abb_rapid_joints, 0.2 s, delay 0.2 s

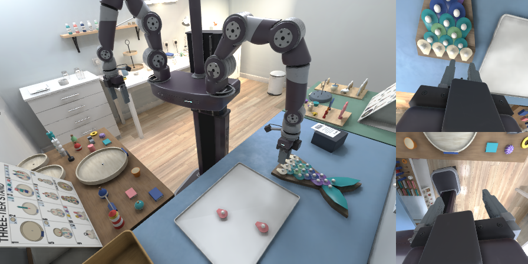R joints 27 -3 22 136 0 25 -27, 259 -288 1100, 0 0 -100, 0 -100 0, 94. L joints 88 29 55 87 2 9 -12, 72 508 890, 0 1 -100, 98 -22 0, 33. Torso joints 832. Base. Camera 753 563 1489, -65 -49 -58, -55 83 -8
T_ROB_R: MoveAbsJ [26.8,-3.2,22.2,135.6,-0.1,25.4,-26.7], vmax, fine, tool0;
T_ROB_R: g_MoveTo 94.0;
T_ROB_L: MoveAbsJ [88.1,29.0,55.1,86.7,1.6,8.6,-12.1], vmax, fine, tool0;
T_ROB_L: g_MoveTo 32.6;
Set_torso [832.0];
Set_base [0.0,0.0,0.0];

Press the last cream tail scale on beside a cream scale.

T_ROB_R: MoveAbsJ [26.8,-3.1,22.2,135.6,0.0,25.4,-26.9], vmax, fine, tool0;
T_ROB_L: MoveAbsJ [103.4,16.1,55.6,98.7,1.4,9.4,-27.3], vmax, fine, tool0;
T_ROB_L: g_MoveTo 59.8;
